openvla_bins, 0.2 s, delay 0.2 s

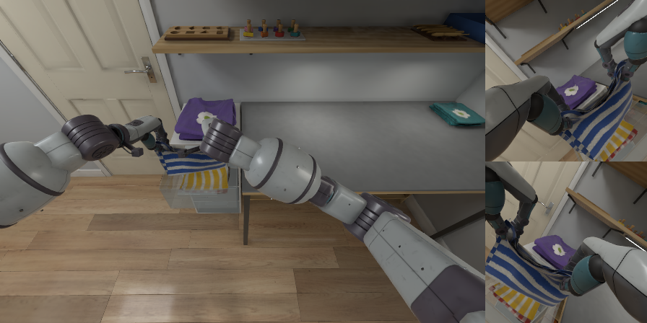R -106 -57 695, -6 42 91, -19 -90 40, 0, tips 21 45 154, 30 65 155, 4 66 155. L -288 -61 690, 8 42 90, -24 89 -39, 0, tips 21 -45 154, 30 -64 155, 3 -62 154. Base. Head 0 49. Camera 1492, 0 -66 -75

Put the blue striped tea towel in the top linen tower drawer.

129 132 143 124 129 127 1 128 128 128 128 128 128 128 128 128 128 132 143 124 125 127 0 128 128 128 128 128 128 128 128 128 128 128 128 128 128
